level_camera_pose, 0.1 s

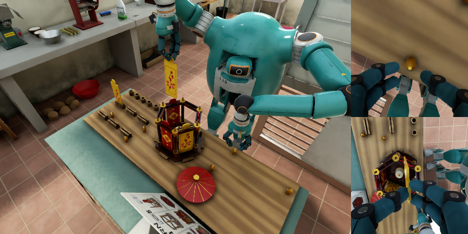R -27 342 673, 4 100 6, 66 -7 75, 0, tips 0 -8 145, 12 8 146, -12 7 146. L 253 697 529, 7 100 -1, -95 7 29, 29, tips 0 24 145, 12 -22 146, -12 -22 147. Base. Camera 776, -2 70 71, 100 2 0
R493586418504600506566493575000t500500500i500500500m500500500 L563674382507600499405507529029t500500500i500500500m500500500 B500500500

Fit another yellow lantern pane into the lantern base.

R505587417504600506566493575000t500514493i500489495m500487494 Lt500499500
